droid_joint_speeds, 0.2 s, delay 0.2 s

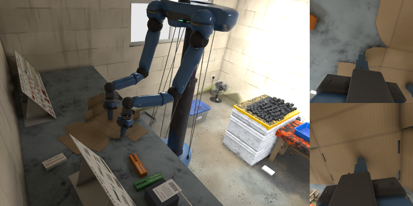R joints -11 11 80 11 -82 -4, 521 -89 857, 12 21 -97, 26 -95 -17, 0. L joints -11 13 82 -6 -84 27, 551 145 877, 20 6 -98, 27 -96 0, 0. Torso joints 786. Base. Camera 1040 1020 1739, -55 -66 -52, -79 60 8

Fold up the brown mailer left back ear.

[0.00, 0.01, -0.02, 0.00, 0.00, 0.00, 1.00, -0.13, 0.10, 0.02, 0.11, -0.07, 0.15, 1.00, 0.000, 0.000, 0.000, 0.00]
